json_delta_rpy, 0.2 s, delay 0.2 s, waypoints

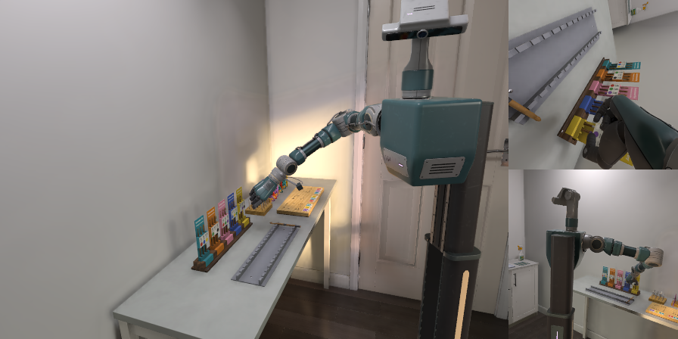R 484 -444 110, 45 -46 -77, 57 81 -14, 11, tips 17 28 106, 17 66 108, 6 43 74, -10 40 65, -21 39 59. Base. Camera 524 850 625, -3 -96 -26, -100 4 -5

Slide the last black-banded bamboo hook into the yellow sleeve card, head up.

{"arm": {"position": {"x": -66.2, "y": 13.0, "z": -46.0}, "rotation": {"roll": 14.4, "pitch": 23.5, "yaw": 2.1}, "thumb": {"thumb_x": 0.2, "thumb_y": -0.3, "thumb_z": 0.0}, "index": {"index_x": -0.5, "index_y": -0.2, "index_z": -0.2}, "middle": {"middle_x": 0.0, "middle_y": 0.2, "middle_z": -0.3}, "ring": {"ring_x": -0.1, "ring_y": 0.1, "ring_z": 0.0}, "little": {"little_x": -0.2, "little_y": 0.5, "little_z": -1.3}}, "base": {"forward": 0.8, "left": 0.7, "turn_left": 0.0}}
